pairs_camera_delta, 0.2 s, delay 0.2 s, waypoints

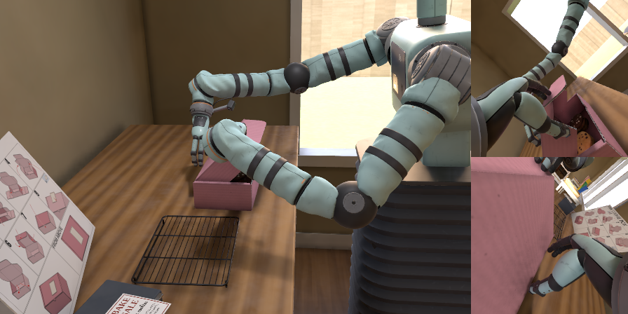R -90 0 1321, 4 93 37, -22 36 -90, 66, tips 13 0 104, 18 79 105, 3 78 105. L 14 -21 1181, 10 53 84, -8 85 -53, 66, tips 13 0 105, 18 -79 105, 3 -79 105. Base. Camera 1378, -3 -93 -37

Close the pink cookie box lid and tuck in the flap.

R: position x=+5 y=+2 z=+0 grip=+1 thumb thumb_x=+0 thumb_y=+0 thumb_z=+1 middle middle_x=+0 middle_y=+0 middle_z=+0 | L: position x=+42 y=-20 z=+31 rotation rx=-12.1 ry=-11.4 rz=-5.0 grip=-1 thumb thumb_x=+1 thumb_y=+0 thumb_z=+0 index index_x=+0 index_y=+1 index_z=+0 middle middle_x=+0 middle_y=+5 middle_z=+0 | base forward=+0 left=+1 turn_left=+0.0
